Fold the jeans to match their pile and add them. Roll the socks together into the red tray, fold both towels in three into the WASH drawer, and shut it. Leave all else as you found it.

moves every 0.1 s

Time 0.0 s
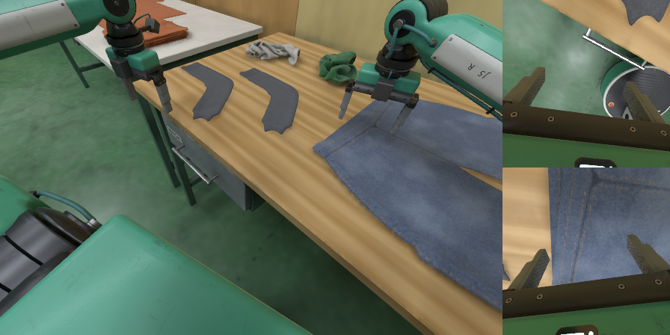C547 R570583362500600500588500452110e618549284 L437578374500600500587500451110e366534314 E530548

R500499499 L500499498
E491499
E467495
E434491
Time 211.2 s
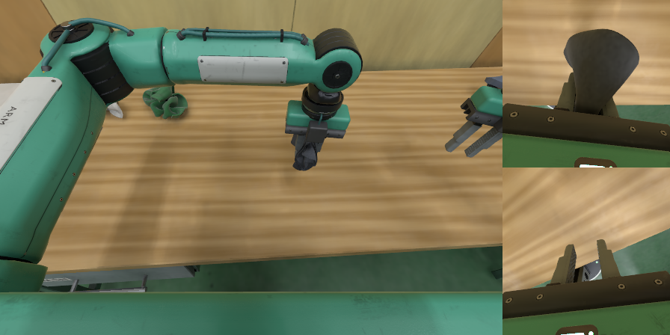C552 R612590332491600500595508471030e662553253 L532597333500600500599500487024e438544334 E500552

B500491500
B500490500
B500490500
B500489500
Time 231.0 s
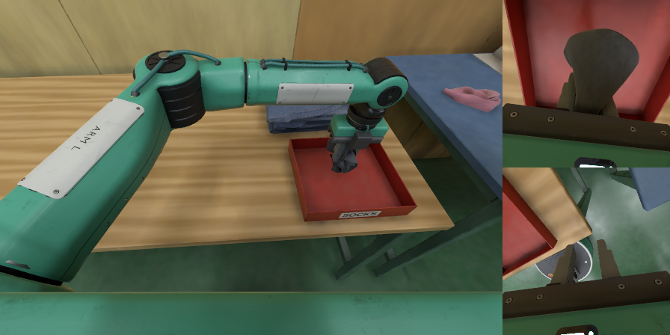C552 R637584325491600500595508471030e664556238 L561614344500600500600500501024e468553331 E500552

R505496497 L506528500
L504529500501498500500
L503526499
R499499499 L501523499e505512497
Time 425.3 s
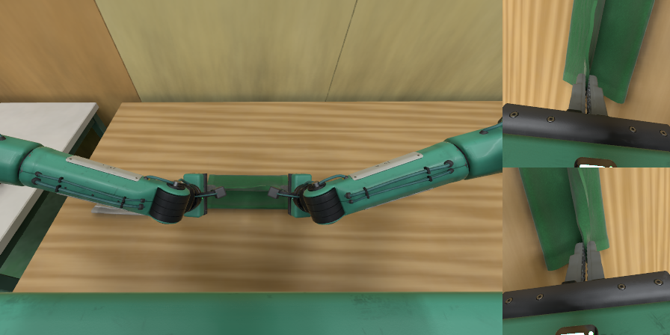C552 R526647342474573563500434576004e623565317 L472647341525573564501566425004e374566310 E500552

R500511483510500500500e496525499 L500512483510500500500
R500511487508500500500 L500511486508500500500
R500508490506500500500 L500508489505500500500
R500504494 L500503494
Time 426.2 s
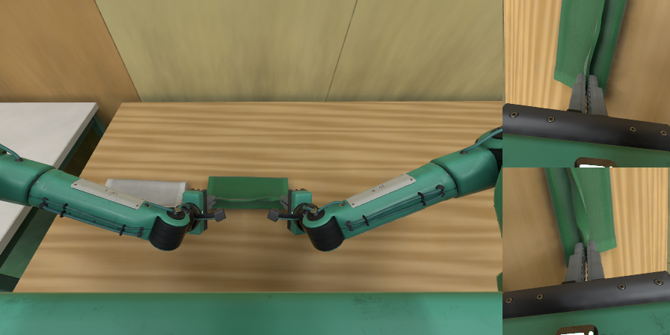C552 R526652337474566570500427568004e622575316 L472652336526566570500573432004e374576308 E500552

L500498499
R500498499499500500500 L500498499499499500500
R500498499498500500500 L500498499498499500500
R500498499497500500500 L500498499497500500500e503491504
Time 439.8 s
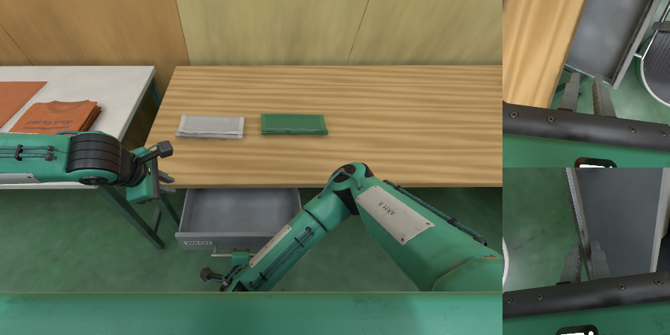C552 R494687306500575566499434575014e562610320 L450622328525591534522528407019e352544281 E500552

hold
R498501485
R498501479e495505496
R498501475e493507495
R498501476e494507495
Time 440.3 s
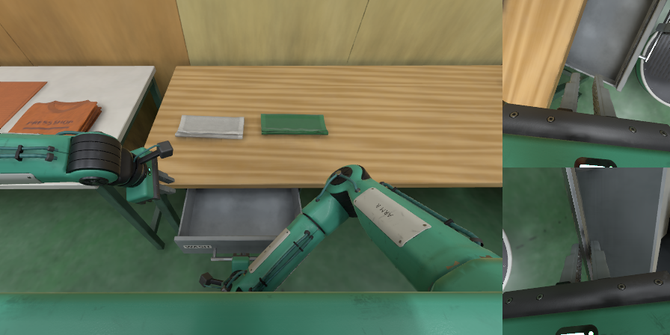C552 R494688302500575566499434575014e561612319 L450622328525591534522528407019e352544281 E500552

R498501476
R498501476
R498501476
R498501477
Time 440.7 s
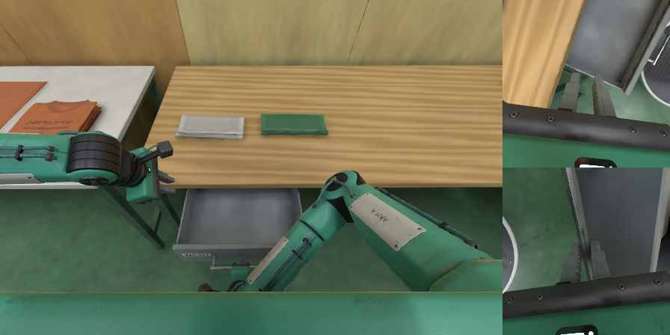C552 R495688295501575566500434575014e559615317 L450622328525591534522528407019e352544281 E500552

R498501482
hold
hold
hold
R498501485
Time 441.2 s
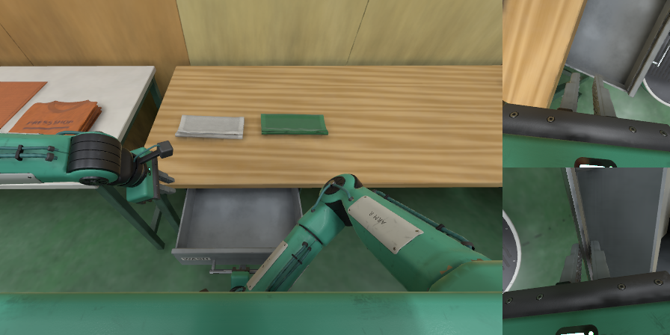C552 R495688293501575566499434575014e558616316 L450622328525591534522528407019e352544281 E500552

R497501479
R497501474
R497501475e493508493
R497501475e492508493
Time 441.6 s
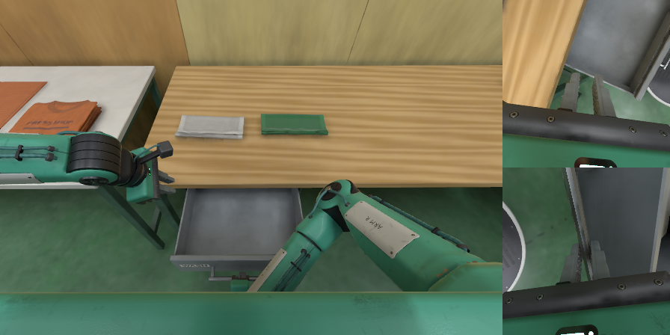C552 R495688288501575566499434575014e556619314 L450622328525591534522528407019e352544281 E500552

R497501476e494508493
R497501481
hold
hold
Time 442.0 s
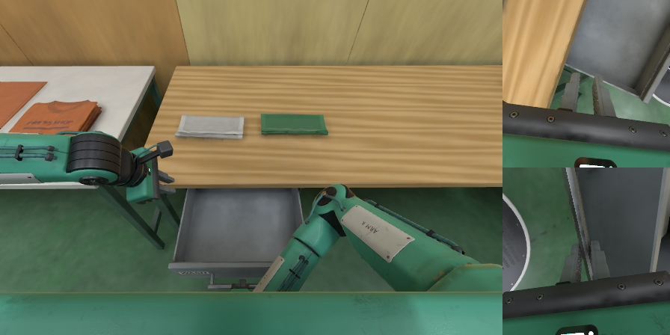C552 R495688283501575566499434575014e554621312 L450622328525591534522528407019e352544281 E500552

hold
R497501486
R497501480
R497501476
R497501477
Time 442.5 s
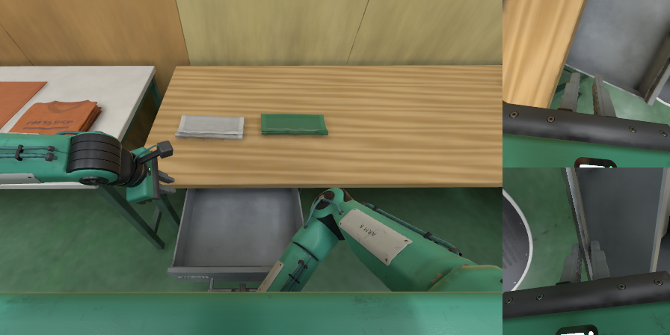C552 R495688279501575566499434575014e553623310 L450622328525591534522528407019e352544281 E500552

R497501483
R497501489
hold
hold
R497501486
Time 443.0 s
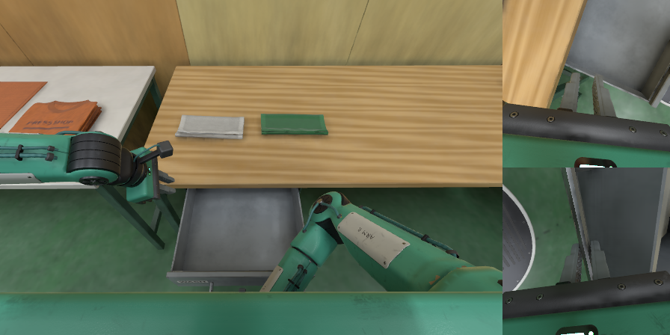C552 R495688277501575566499434575014e553624309 L450622328525591534522528407019e352544281 E500552

R497501479
R497501475
R497501477e493506492
R496501483
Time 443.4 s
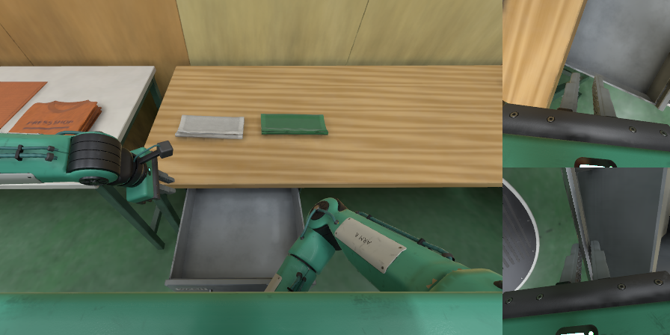C552 R495688271501575566500434575014e550627306 L450622328525591534522528407019e352544281 E500552

hold
hold
R497501494497499501520
R497501495
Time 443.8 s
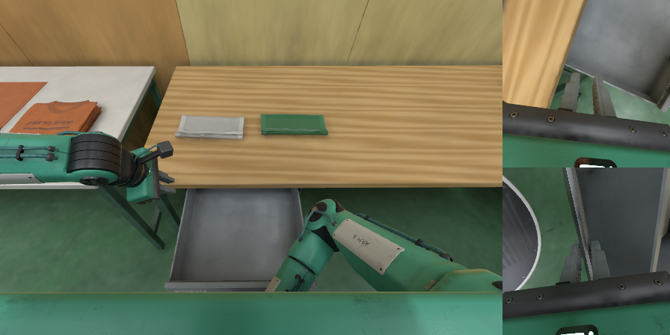C552 R495688270501576565499435576024e550628305 L450622328525591534522528407019e352544281 E500552

R500500499
R502500502
hold
hold
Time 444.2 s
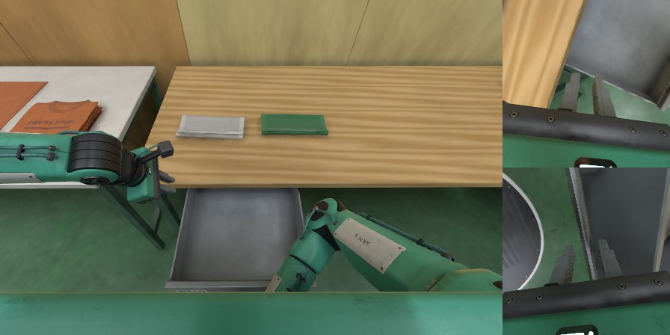C552 R495688270500577564499436577034e551627306 L450622329525591534522528407019e353544282 E500552

hold
hold
R501494495
R500489490e488496502
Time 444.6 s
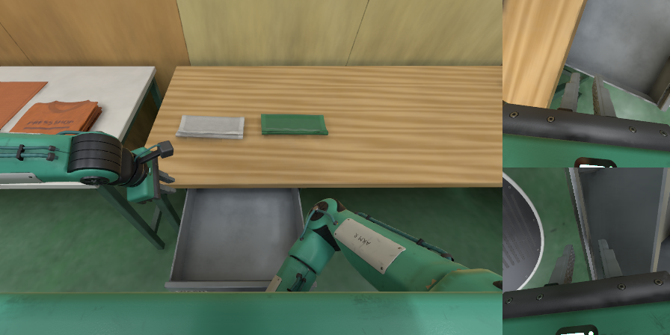C552 R495687269500577564499436577034e551627306 L450622328525591534522528407019e353544282 E500552

R499486487e466480511
R500487489e457472514
R501491494e472480509
R502497498500501500500
